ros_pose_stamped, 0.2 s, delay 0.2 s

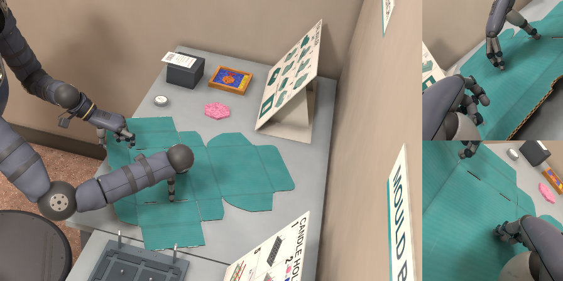R 578 -170 775, 3 3 -100, 13 99 4, 96, tips 15 -13 123, 21 106 124, 4 106 125, -13 107 122, -28 104 102. L 435 -28 792, 31 -9 -95, -90 29 -32, 37, tips 15 -11 112, 15 -82 112, 6 -44 74, -10 -41 66, -22 -39 59. Base. Camera 375 -1282 1838, 21 76 -62, 98 -18 11
right_pose: {position: {x: 0.5776, y: -0.1699, z: 0.7747}, orientation: {x: 0.068, y: 0.997, z: 0.017, w: 0.016}}
right_gripper: {position: 0.0960}
right_thumb: {thumb_x: 0.0151, thumb_y: -0.0130, thumb_z: 0.1227}
right_index: {index_x: 0.0211, index_y: 0.1057, index_z: 0.1242}
right_middle: {middle_x: 0.0040, middle_y: 0.1058, middle_z: 0.1254}
right_ring: {ring_x: -0.0125, ring_y: 0.1067, ring_z: 0.1216}
right_little: {little_x: -0.0281, little_y: 0.1044, little_z: 0.1022}
left_pose: {position: {x: 0.4345, y: -0.0281, z: 0.7919}, orientation: {x: -0.580, y: 0.798, z: -0.131, w: 0.098}}
left_gripper: {position: 0.0369}
left_thumb: {thumb_x: 0.0149, thumb_y: -0.0109, thumb_z: 0.1119}
left_index: {index_x: 0.0154, index_y: -0.0815, index_z: 0.1121}
left_middle: {middle_x: 0.0059, middle_y: -0.0439, middle_z: 0.0742}
left_ring: {ring_x: -0.0101, ring_y: -0.0405, ring_z: 0.0657}
left_little: {little_x: -0.0217, little_y: -0.0395, little_z: 0.0592}
base: {forward: 0.0000, left: 0.0000, turn_left: 0.000}

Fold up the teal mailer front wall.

right_pose: {position: {x: 0.5767, y: -0.1697, z: 0.7487}, orientation: {x: 0.067, y: 0.998, z: 0.000, w: 0.001}}
right_thumb: {thumb_x: 0.0140, thumb_y: -0.0050, thumb_z: 0.1256}
right_index: {index_x: 0.0211, index_y: 0.1056, index_z: 0.1242}
right_middle: {middle_x: 0.0001, middle_y: 0.1147, middle_z: 0.1254}
left_pose: {position: {x: 0.4770, y: -0.0459, z: 0.8228}, orientation: {x: -0.584, y: 0.804, z: -0.092, w: 0.068}}
left_gripper: {position: 0.0344}
left_thumb: {thumb_x: 0.0148, thumb_y: -0.0134, thumb_z: 0.1107}
left_index: {index_x: 0.0154, index_y: -0.0816, index_z: 0.1121}
left_middle: {middle_x: 0.0059, middle_y: -0.0439, middle_z: 0.0741}
left_ring: {ring_x: -0.0102, ring_y: -0.0406, ring_z: 0.0657}
left_little: {little_x: -0.0215, little_y: -0.0396, little_z: 0.0591}
base: {forward: 0.0001, left: 0.0000, turn_left: 0.000}
